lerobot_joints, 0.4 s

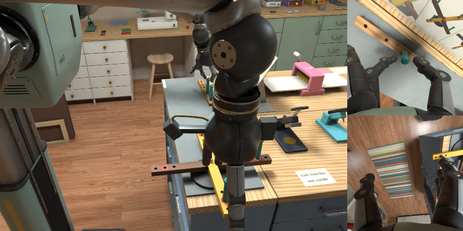R joints 146 53 -143 109 -76 26 44, 484 -380 1204, 0 -1 -100, 0 100 -1, 126, tips 0 -75 145, 23 74 147, 0 74 147, -23 74 147. L joints 95 62 -119 79 -58 -5 -125, 578 537 972, 20 15 -97, 60 -80 0, 32, tips 0 26 144, 23 -99 132, 0 -24 147, -23 -100 132. Torso joints 869. Base. Camera 401 -687 1544, 0 84 -54, 100 -1 -2
{"right_j1.pos": 145.6, "right_j2.pos": 52.7, "right_j3.pos": -143.3, "right_j4.pos": 108.9, "right_j5.pos": -76.0, "right_j6.pos": 26.3, "right_j7.pos": 44.3, "right_grip.pos": 100, "right_thumb_x.pos": 0.0, "right_thumb_y.pos": -75.3, "right_thumb_z.pos": 145.1, "right_index_x.pos": 23.0, "right_index_y.pos": 73.7, "right_index_z.pos": 146.7, "right_middle_x.pos": 0.0, "right_middle_y.pos": 73.7, "right_middle_z.pos": 146.7, "right_ring_x.pos": -23.0, "right_ring_y.pos": 73.6, "right_ring_z.pos": 146.7, "left_j1.pos": 95.0, "left_j2.pos": 62.4, "left_j3.pos": -118.9, "left_j4.pos": 79.2, "left_j5.pos": -58.0, "left_j6.pos": -5.4, "left_j7.pos": -125.4, "left_grip.pos": 25, "left_thumb_x.pos": 0.0, "left_thumb_y.pos": 25.5, "left_thumb_z.pos": 144.5, "left_index_x.pos": 23.0, "left_index_y.pos": -99.2, "left_index_z.pos": 132.3, "left_middle_x.pos": 0.0, "left_middle_y.pos": -23.7, "left_middle_z.pos": 146.6, "left_ring_x.pos": -23.0, "left_ring_y.pos": -99.9, "left_ring_z.pos": 131.7, "t1.pos": 868.6, "forward.pos": 0.0, "left.pos": 0.0, "turn_left.pos": 0.0}

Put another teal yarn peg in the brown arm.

{"right_j1.pos": 145.6, "right_j2.pos": 52.7, "right_j3.pos": -143.3, "right_j4.pos": 108.9, "right_j5.pos": -76.0, "right_j6.pos": 26.3, "right_j7.pos": 44.3, "right_grip.pos": 100, "right_thumb_x.pos": 0.0, "right_thumb_y.pos": -75.3, "right_thumb_z.pos": 145.1, "right_index_x.pos": 23.0, "right_index_y.pos": 73.6, "right_index_z.pos": 146.8, "right_middle_x.pos": 0.0, "right_middle_y.pos": 73.6, "right_middle_z.pos": 146.8, "right_ring_x.pos": -23.0, "right_ring_y.pos": 73.6, "right_ring_z.pos": 146.8, "left_j1.pos": 92.9, "left_j2.pos": 61.9, "left_j3.pos": -119.1, "left_j4.pos": 78.3, "left_j5.pos": -55.8, "left_j6.pos": -5.6, "left_j7.pos": -125.5, "left_grip.pos": 25, "left_thumb_x.pos": 0.0, "left_thumb_y.pos": 25.7, "left_thumb_z.pos": 144.4, "left_index_x.pos": 23.0, "left_index_y.pos": -102.2, "left_index_z.pos": 129.4, "left_middle_x.pos": 0.0, "left_middle_y.pos": -23.6, "left_middle_z.pos": 146.5, "left_ring_x.pos": -23.0, "left_ring_y.pos": -103.3, "left_ring_z.pos": 128.3, "t1.pos": 868.6, "forward.pos": 0.1, "left.pos": 0.0, "turn_left.pos": 0.0}
